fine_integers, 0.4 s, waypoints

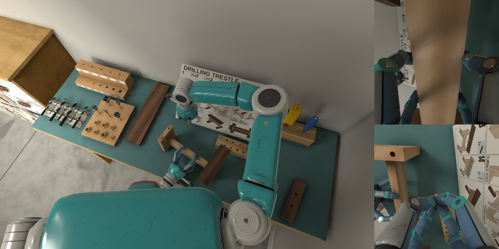R 466 -134 184, 0 0 -100, 17 -99 0, 1, tips 0 -5 122, 7 0 123, 0 9 123, -7 0 123. L 340 -128 72, 77 -64 1, -44 -54 -71, 78, tips 0 48 123, 44 0 123, 0 -43 122, -49 0 122. Base. Camera 28 -166 1025, 44 4 -90, -4 -100 -7
46559,-13391,18363,31292,2600,-55,131,0,-545,12250,741,0,12308,0,926,12346,-692,0,12262,34042,-12757,7221,-15951,14626,-21783,7810,0,4826,12251,4405,0,12258,0,-4324,12237,-4926,0,12208,0,0,0

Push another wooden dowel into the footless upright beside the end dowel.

44942,-5852,20335,31326,1922,-89,0,0,1355,10950,-2259,200,9808,0,-2271,9749,2107,200,9963,33998,-12776,7304,-15981,14621,-21798,6261,0,398,10739,-1584,-400,8556,600,1377,8337,674,-400,9307,5,2,-6
